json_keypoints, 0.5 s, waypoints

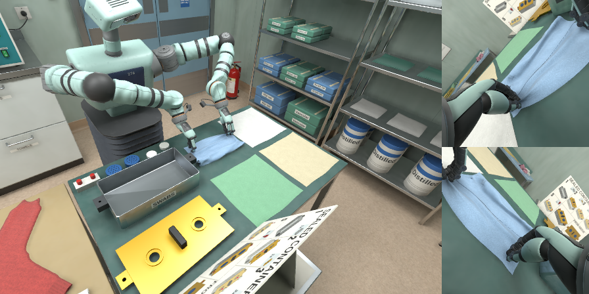R 475 107 856, 0 0 -100, 100 0 0, 5, tips 12 37 105, 18 43 106, 4 65 105. L 483 303 855, 2 -1 -100, -100 1 -2, 0, tips 14 -48 102, 18 -59 105, 4 -60 104. Base. Camera 1123 -320 1517, -56 52 -65, 64 76 6
{"right": {"points": [475.1, 107.1, 976.3, 463.2, 107.4, 856.2, 487.8, 107.3, 856.3], "thumb": [12.4, 37.1, 105.3], "index": [18.4, 43.1, 105.6], "middle": [3.8, 65.4, 104.9]}, "left": {"points": [480.0, 303.8, 974.6, 472.9, 302.8, 854.4, 492.9, 302.7, 854.9], "thumb": [13.9, -48.0, 101.7], "index": [17.7, -59.2, 104.9], "middle": [3.5, -60.4, 104.0]}, "base": [0.0, 0.0, 0.000]}

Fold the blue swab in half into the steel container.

{"right": {"points": [476.3, 106.5, 973.9, 466.7, 106.6, 853.9, 486.7, 106.5, 853.9], "thumb": [15.6, 60.2, 95.5], "index": [16.4, 29.1, 99.6], "middle": [3.8, 59.8, 104.1]}, "left": {"points": [480.6, 303.6, 973.1, 473.0, 302.7, 852.9, 493.0, 302.6, 853.3], "thumb": [15.9, -62.2, 94.7], "index": [16.7, -45.3, 101.9], "middle": [3.5, -57.2, 103.9]}}
